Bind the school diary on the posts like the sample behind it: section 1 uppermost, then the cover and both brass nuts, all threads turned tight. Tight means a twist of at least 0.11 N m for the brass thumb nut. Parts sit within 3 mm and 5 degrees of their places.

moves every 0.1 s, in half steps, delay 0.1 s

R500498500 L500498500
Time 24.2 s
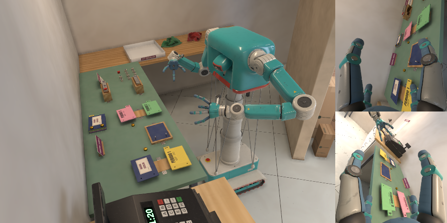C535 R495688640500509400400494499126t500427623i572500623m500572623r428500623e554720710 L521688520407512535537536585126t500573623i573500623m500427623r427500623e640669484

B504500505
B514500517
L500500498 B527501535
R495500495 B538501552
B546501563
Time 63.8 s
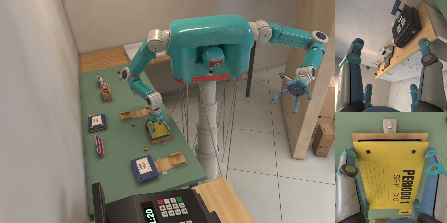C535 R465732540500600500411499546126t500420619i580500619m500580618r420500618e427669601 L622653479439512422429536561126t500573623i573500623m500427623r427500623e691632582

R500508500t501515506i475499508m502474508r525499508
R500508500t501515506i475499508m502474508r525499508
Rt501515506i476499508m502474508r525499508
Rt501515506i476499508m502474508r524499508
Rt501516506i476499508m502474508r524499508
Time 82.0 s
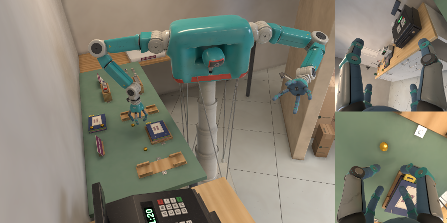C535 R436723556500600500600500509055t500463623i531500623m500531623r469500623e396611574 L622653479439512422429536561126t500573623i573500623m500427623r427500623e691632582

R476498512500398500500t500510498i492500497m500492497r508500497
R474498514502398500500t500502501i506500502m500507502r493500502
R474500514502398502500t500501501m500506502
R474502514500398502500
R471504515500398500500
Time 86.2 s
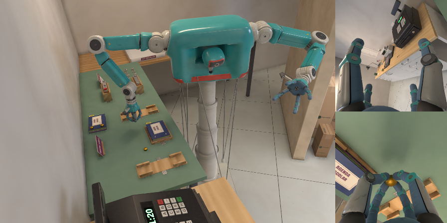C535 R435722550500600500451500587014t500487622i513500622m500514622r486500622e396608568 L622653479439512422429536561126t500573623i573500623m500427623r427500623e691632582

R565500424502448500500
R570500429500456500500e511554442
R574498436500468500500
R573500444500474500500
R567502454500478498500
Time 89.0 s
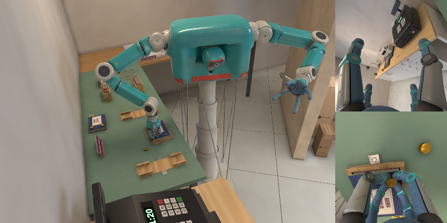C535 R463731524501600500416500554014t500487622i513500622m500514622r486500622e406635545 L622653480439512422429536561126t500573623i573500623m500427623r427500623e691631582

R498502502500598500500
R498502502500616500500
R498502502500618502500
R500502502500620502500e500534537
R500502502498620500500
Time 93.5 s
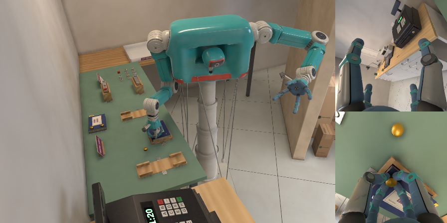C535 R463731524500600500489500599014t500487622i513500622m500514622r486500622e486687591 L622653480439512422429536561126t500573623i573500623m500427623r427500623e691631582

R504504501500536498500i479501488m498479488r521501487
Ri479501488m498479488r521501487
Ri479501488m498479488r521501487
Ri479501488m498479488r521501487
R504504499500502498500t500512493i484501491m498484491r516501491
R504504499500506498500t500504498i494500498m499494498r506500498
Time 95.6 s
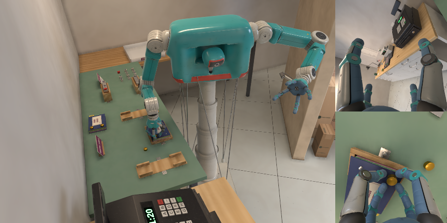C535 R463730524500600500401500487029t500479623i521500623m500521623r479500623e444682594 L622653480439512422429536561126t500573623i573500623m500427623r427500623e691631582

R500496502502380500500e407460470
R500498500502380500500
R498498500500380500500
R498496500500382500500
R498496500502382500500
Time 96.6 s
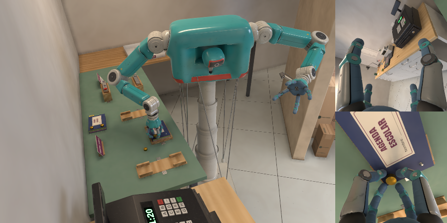C535 R463730524500600500572500431029t500478623i522500623m500521623r479500623e410657571 L622653480439512422429536561126t500573623i573500623m500427623r427500623e691632582

R500496500500380500500
R500496500502380500500
R500496500502380500500
R498498500502380500500
R498498500502380500500
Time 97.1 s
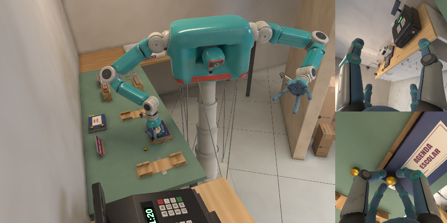C535 R463729524500600500594500535029t500478623i522500623m500521623r479500623e406647560 L622653479439512422429536561126t500573623i573500623m500427623r427500623e691632582

R500498500500388500500
R500498500500430500500
hold
R498498502500496500500
hold
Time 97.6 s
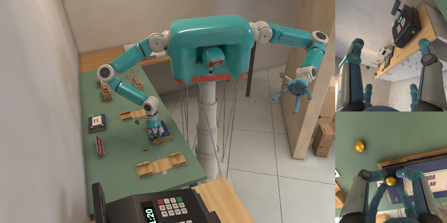C535 R463730524500600500562500578029t500478623i522500623m500521623r479500623e405643555 L622653479439512422429536561126t500573623i573500623m500427623r427500623e691632582

hold
R502496500500498500500t500504500i496500500m500497500r503500500
R504496501500494500500t500505500m500496500r504500500
R502498502500498500500t500505500i495500500
R500498502500512500500t500505500i495500500m500496500r504500500
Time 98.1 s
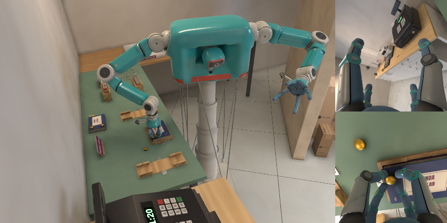C535 R463729525500600500561500580022t500483623i518500623m500518623r482500623e405643555 L622653479439512422429536561126t500573623i573500623m500427623r427500623e691632582

R500498500500554500500t500504500i495500500m500496500r504500500
R502498502500594500500t500501500m500496500r504500500
R502498502500614500500t500505497i494500497m500495497r505500497
R500498502498618500500t500510495i488500493m500489494r511500494
R500498502498618500500t500514492i483500489m500484490r517500490e513538546
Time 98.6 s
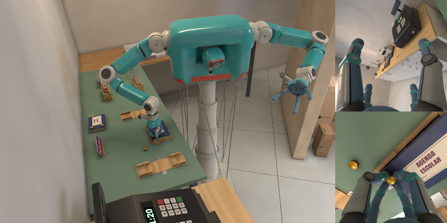C535 R463729524500600500599500511016t500485623i514500623m500515622r484500622e406649562 L622653479439512422429536561126t500573623i573500623m500427623r427500623e691632582

R502498502498618500500t500515492i482500489m500482490r519500489
R502498502498618500500i482500489m500482490
R502498502498618498500t500515491i481500489m500481489r520500488
R502498502500616498500t500516491i480500488m500480488r521500487
R502498502500618500500
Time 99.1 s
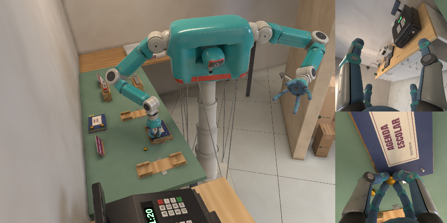C535 R463730524500600500555500417015t500486622i513500622m500514622r485500622e412659574 L622653479439512422429536561126t500573623i573500623m500427623r427500623e691631582

R502496502500618500500t500515491
R504496501498618500500e550550550
R504498501498616500500
R504498501498616500500
R504498501500616498500
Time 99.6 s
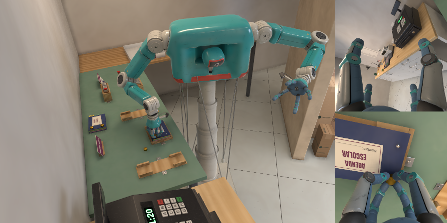C535 R463729524500600500451500413015t500487622i513500622m500515622r485500622e426672586 L622653479439512422429536561126t500573623i573500623m500427623r427500623e691631582

R504498501500618498500
R505498503498618500500
R505498503498618500500
R504498501500618500500
R506498501500616500500
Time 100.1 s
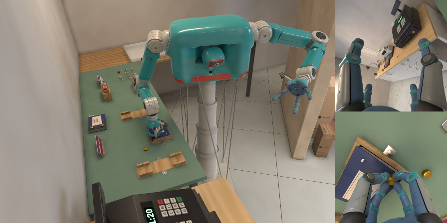C535 R463729524500600500400500505015t500487622i514500622m500515622r486500621e448683595 L622653479439512422429536561126t500573623i573500623m500427623r427500623e691631582

R506498501498616500500e598526508
R506496501498616500500
R506496501498618498500
R506498499498618498500e602508487
R506498499498616500500i479500487r519500489
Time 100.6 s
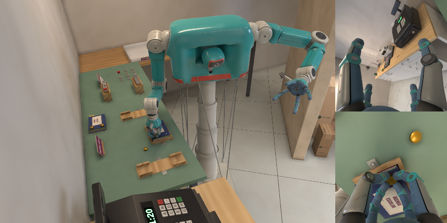C535 R463729525500600500459500591015t500487622i514500622m500515622r486500621e475688595 L622653479439512422429536561126t500573623i573500623m500427623r427500623e691632582

R506496499500610500500e589496476
R506496499500570498500
hold
R506498499
hold
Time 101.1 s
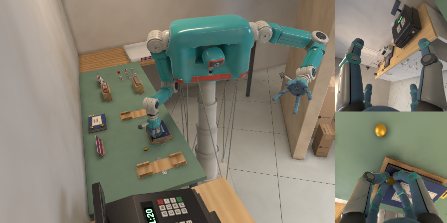C535 R463730525500600500511500599015t500486622i514500622m500514622r486500621e487687591 L622653479439512422429536561126t500573623i573500623m500427623r427500623e691631582

R506496499500498500500t500512494i484500491m500484491r515500492
R506496499500502500500t500504498i494500498m500495498r505500498e498502500
R506496499498504500500t500499500i501500500m500501500r499500500e493502504
R506498499498496500500t500498500i502500500m500502500r498500500
R506498499500486500500t500497500i502500500m500503500r497500500
R503498497500476500500t500497499i503500499m500504500r496500500
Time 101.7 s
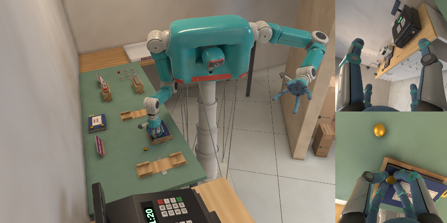C535 R463730525500600500511500599019t500483623i517500623m500516622r485500622e485687592 L622653480439512422429536561126t500573623i573500623m500427623r427500623e691632582

R502498498500464500500m500503500r498500500
R502498498500432500500r499500500
R500498498500402500500
R500498500500388500500
R500498500500384500500t500499500r499500500
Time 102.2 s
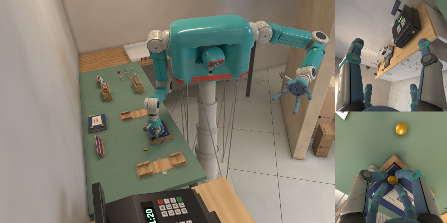C535 R463730525500600500453500588025t500481622i520500622m500519622r482500622e471688595 L622653480439512422429536561126t500573623i573500623m500427623r427500623e691631582

R500496500502384500500t500498501i501500501m500502501r498500501e400486504
R500496502502386500500
R500498500502386500500r498500501
R500498500500386500500e404470485
R500498500500386500500
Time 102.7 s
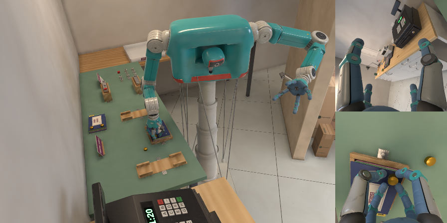C535 R463730524500600500400500501028t500479623i521500623m500521623r480500623e445682594 L622653480439512422429536561126t500573623i573500623m500427623r427500623e691631582

R498498500502386500500r499500500
R498496500502386500500i501500500
R498496500502386498500m500501500r499500500
R500498500502384498500
R500498500500386500500
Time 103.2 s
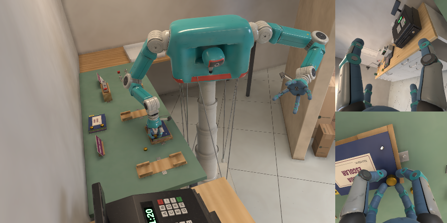C535 R463730524500600500451500413029t500479623i522500623m500521623r479500623e424671585 L622653479439512422429536561126t500573623i573500623m500427623r427500623e691631582

R498496500500386500500
R498496500502386500500
R498498500502386500500
R500498500500386500500
R500498500500386500500
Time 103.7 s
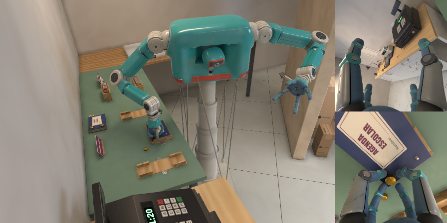C535 R463730524500600500554500416029t500479623i522500623m500522623r479500623e412659573 L622653479439512422429536561126t500573623i573500623m500427623r427500623e691631582

R500496500502386500500
R498496500502384500500
R498498500502384500500
R498498500500386500500
R500498500500386500500
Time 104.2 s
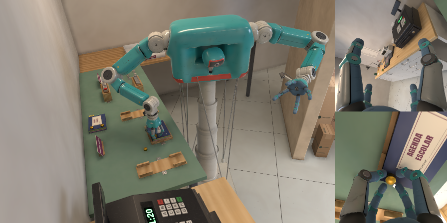C535 R463730524500600500600500507030t500479623i522500623m500522623r479500623e406648562 L622653479439512422429536561126t500573623i573500623m500427623r427500623e691631582

R500496500502386500500
R500496500502392500500
R500498500500432500500
R500498502500474500500
hold
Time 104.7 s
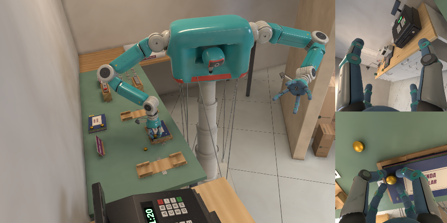C535 R463730525500600500562500578030t500479623i522500623m500522623r479500623e405643555 L622653479439512422429536561126t500573623i573500623m500427623r427500623e691631582

hold
R500498500500498500500t500504500i496500500m500497500r503500500
R500498500500494500500t500505500i495500500m500496500r504500500
R500498500500498500500t500505500
R500498502500514500500t500505500i495500500m500496500r504500500
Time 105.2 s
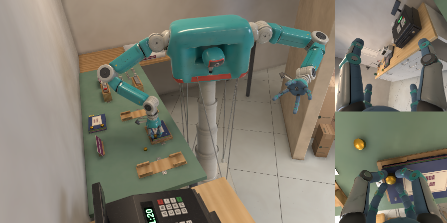C535 R463730525500600500559500580023t500482623i519500623m500519623r481500623e405643555 L622653479439512422429536561126t500573623i573500623m500427623r427500623e691631582

R500498502500554500500i495500500m500496500r504500500
R500498502498594500500t500500499m500496500r504500500
R503498503498614500500t500504498i494500497m500495498r505500498
R502498502500618500500t500511494i486500492m500487493r513500493
R500498502500618498500t500516492i481500488m500482489r519500488
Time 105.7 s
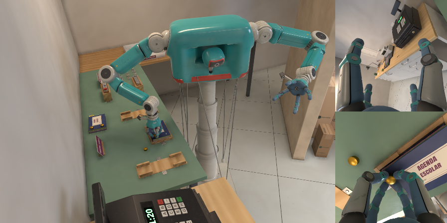C535 R463729525500600500597500523017t500484623i515500623m500515623r484500623e407648561 L622653479439512422429536561126t500573623i573500623m500427623r427500623e691631582

R502498502498618500500t500513493i484500491m500486492r517500490e515538546
R502498502498616500500t500513493i484500491m500485492r517500490
R502498502498618500500t500515492i482500489m500483490r519500489
R502498502500618500500t500516491i480500488m500481489r521500487
R502498502500618500500
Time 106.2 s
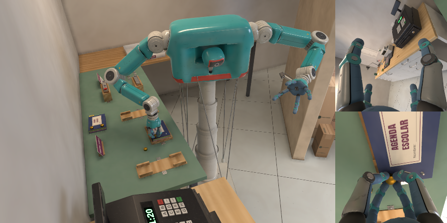C535 R463730525500600500565500424015t500486623i513500622m500514622r485500622e412659573 L622653479439512422429536561126t500573623i573500623m500427623r427500623e691631582

R502498502498618500500i480499488
R505498503498618500500i480499488r521499487e549552552
R505496503498618498500
R505498503498616498500
R504498501500616500500
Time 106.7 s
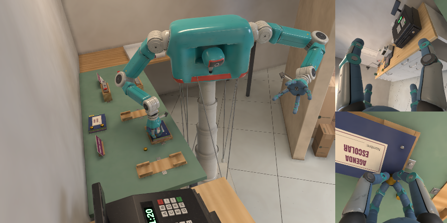C535 R463729524500600500461500408015t500486622i513500622m500514622r485500622e425671586 L622653479439512422429536561126t500573623i573500623m500427623r427500623e691631582

R504498501500618500500i480499488m499480488r522499487
R505498503498618500500
R507498503498618498500
R506498501500616498500
R506498501500616500500
